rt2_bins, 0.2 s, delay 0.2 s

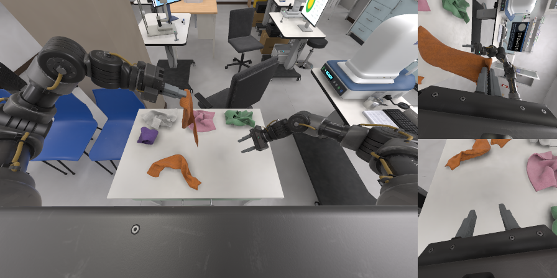R 482 -177 909, -3 72 -70, 96 21 17, 50. L 494 90 1237, 10 -87 -48, -12 -49 86, 3. Base. Camera 119 1 1554, 53 0 -85, 0 -100 0

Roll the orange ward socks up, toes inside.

0 128 128 128 128 128 128 138 112 103 126 128 126 115 250 128 128 128
